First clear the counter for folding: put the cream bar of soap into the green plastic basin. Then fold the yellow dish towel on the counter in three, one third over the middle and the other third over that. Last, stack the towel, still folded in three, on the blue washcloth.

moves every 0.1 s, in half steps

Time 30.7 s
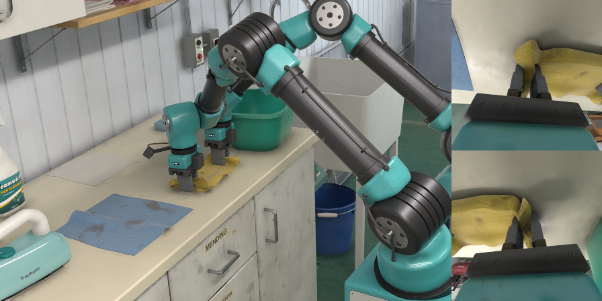C522 R484687695497600494543506590017 L462687653503600505542494591017

R500480498 L500480500
R500474500 L500474500
R500474500 L500474500
R500484500 L500484500
hold
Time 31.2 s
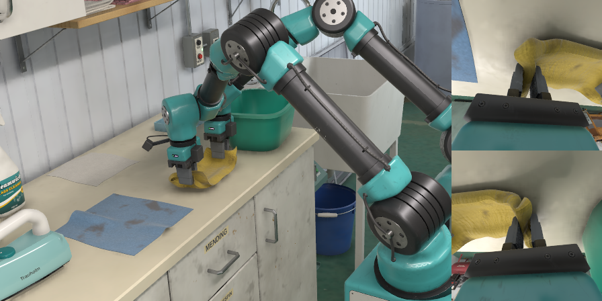C522 R484682694497600495543506590016 L462681653503600505542494591016

hold
hold
R497490495 L497490495502502500500
R492478490498500501500 L492478490
R483464477 L482464479504502499500
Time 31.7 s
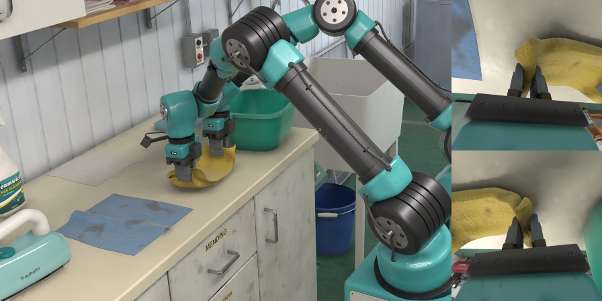C522 R482679693497600493543507590016 L461678651503600506543494590016

R474456465496502501500 L471458468505502497500
R462456447495502503500 L457456448505502497500
R450464436498502501500 L445462437502504499500
R439474421500504500500 L434472424502504500500
R435484414500504500500 L429484421500504500500
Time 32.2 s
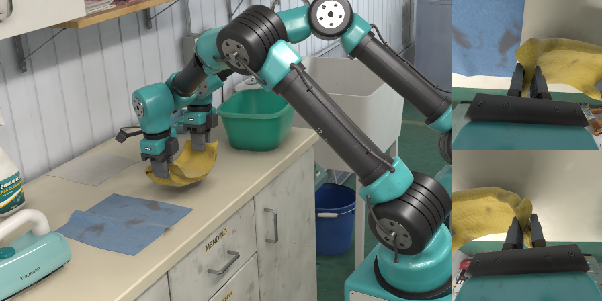C522 R469669676496600492545509589016 L446668635504599509545490589016

R434490410500504500500 L426490416
R433494413500504500500 L426494416500502502500
R429500410500504500500 L425502413500504502500
R433508411 L426508416498504501500
R433514411500504500500 L426514416498504501500
